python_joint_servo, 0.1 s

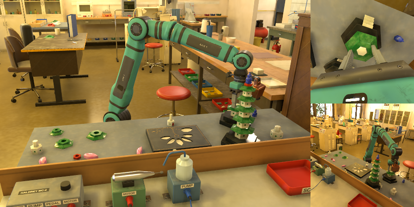R joints -63 13 94 0 73 25, 385 642 102, 0 -1 -100, -63 78 -1, 53. Camera 1660 185 619, -93 3 -37, 4 100 0
arm.servo_j([-1.105, 0.231, 1.641, -0.008, 1.271, 0.430])
arm.gripper.move(0.053)

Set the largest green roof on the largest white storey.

arm.servo_j([-1.105, 0.233, 1.646, -0.008, 1.264, 0.430])
arm.gripper.move(0.043)
